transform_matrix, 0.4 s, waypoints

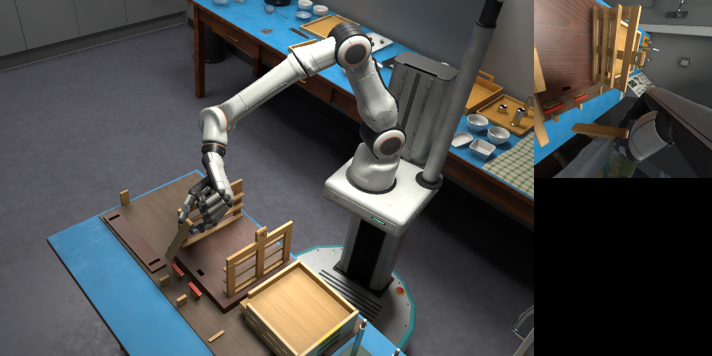R 684 -233 263, 86 -13 -50, -2 96 -27, 7, tips 19 48 176, 22 88 177, 9 64 89, -15 61 80, -31 59 72. Base. Camera 1356 468 1255, -63 -43 -65, -62 78 7
matrix: -0.516 -0.018 0.856 0.684 -0.243 0.962 -0.126 -0.233 -0.822 -0.273 -0.501 0.263; gripper: 0.007; thumb: 0.019 0.048 0.176; index: 0.022 0.088 0.177; middle: 0.009 0.064 0.089; ring: -0.015 0.061 0.080; little: -0.031 0.059 0.072
base: 0.000 0.000 0.000

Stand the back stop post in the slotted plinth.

matrix: -0.680 0.158 0.717 0.656 0.094 0.987 -0.128 -0.221 -0.728 -0.020 -0.686 0.223; gripper: 0.000; thumb: 0.019 0.060 0.173; index: 0.024 0.074 0.173; ring: -0.014 0.060 0.079; little: -0.030 0.059 0.073
